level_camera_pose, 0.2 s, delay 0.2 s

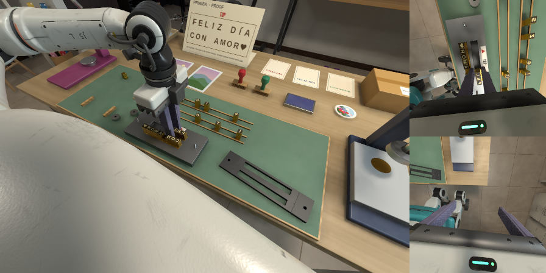R 390 139 -104, 0 100 0, 82 0 -58, 128. L -89 369 304, 0 100 0, 47 0 88, 22. Base. Head 35 53. Camera 1178, 0 80 60, 100 0 0
R598535224500600500582500442128 L478592326500600500547500588022 B500500500 E500500

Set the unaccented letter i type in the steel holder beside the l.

L478590326500600500547500588028
